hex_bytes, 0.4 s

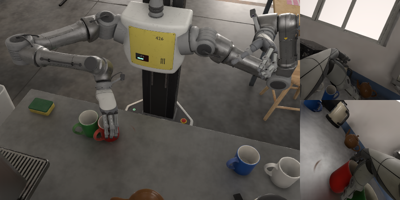R -162 824 578, -12 95 -30, 34 -24 -91, 104, tips 9 -11 133, 25 112 134, 7 112 136, -11 113 132. L 318 539 618, -76 37 -54, -43 35 83, 104, tips 9 10 133, 25 -112 135, 7 -113 135, -11 -113 131. Camera 893, 0 76 65, 100 0 0

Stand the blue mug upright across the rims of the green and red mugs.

7AE86767D80080080000880080080080080080080080080080080080075379488F7986E0872000800800800800800800800800800800800800
